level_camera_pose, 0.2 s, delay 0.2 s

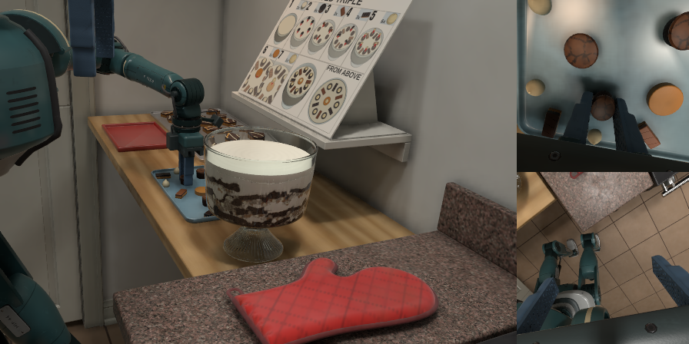R -171 92 582, 0 100 1, 10 1 -99, 110. L -143 467 1185, 1 100 0, 43 0 -90, 25. Camera 487, 2 35 94, 100 -7 0
R457523396500600501510501401110 L464617546501600500543500410025

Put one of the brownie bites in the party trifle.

L465609546501600500543500410025
